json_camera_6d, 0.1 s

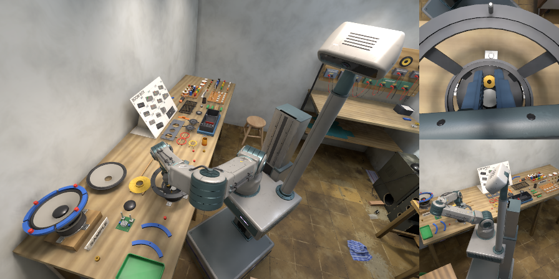R -146 225 947, 27 78 56, -11 60 -79, 14. Base. Camera 848, 10 -78 -62
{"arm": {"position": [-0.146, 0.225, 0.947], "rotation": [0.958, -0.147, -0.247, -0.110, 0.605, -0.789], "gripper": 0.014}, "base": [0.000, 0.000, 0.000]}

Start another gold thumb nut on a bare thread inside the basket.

{"arm": {"position": [-0.147, 0.231, 0.951], "rotation": [0.959, -0.145, -0.245, -0.110, 0.606, -0.788], "gripper": 0.000}, "base": [0.000, 0.000, 0.000]}
